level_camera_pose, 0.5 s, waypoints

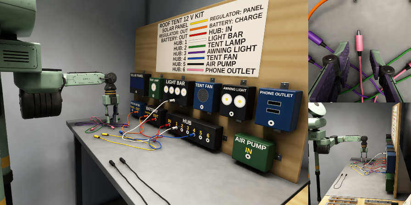R -238 296 1079, 8 99 -9, -78 0 -63, 32. Base. Camera 350, 1 16 99, 100 -5 0
R441574520508599491422500437032 B500500500

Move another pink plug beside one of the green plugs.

R440582520508599491426500433024
